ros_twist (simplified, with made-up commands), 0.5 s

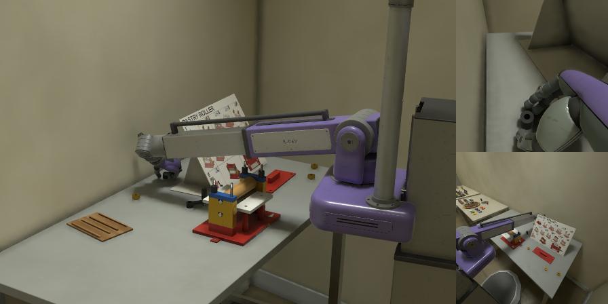R 797 -302 879, 39 -40 -83, -71 -70 0, 32, tips 15 24 122, 24 71 123, 6 70 123, -9 31 78, -18 32 70. Base. Camera -232 1920 1800, 32 -89 -32, -94 -34 1

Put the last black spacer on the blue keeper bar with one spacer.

twist: {linear: {x: 0.000, y: -0.002, z: -0.001}, angular: {x: 0.00, y: 0.00, z: 0.00}}
gripper: {position: 0.021}
thumb: {thumb_x: 0.000, thumb_y: 0.010, thumb_z: 0.000}
index: {index_x: 0.000, index_y: -0.018, index_z: -0.002}
middle: {middle_x: 0.000, middle_y: -0.010, middle_z: -0.001}
ring: {ring_x: 0.000, ring_y: 0.000, ring_z: 0.000}
little: {little_x: 0.000, little_y: 0.000, little_z: 0.000}
cmd_vel: {linear: {x: 0.000, y: 0.000}, angular: {z: 0.000}}
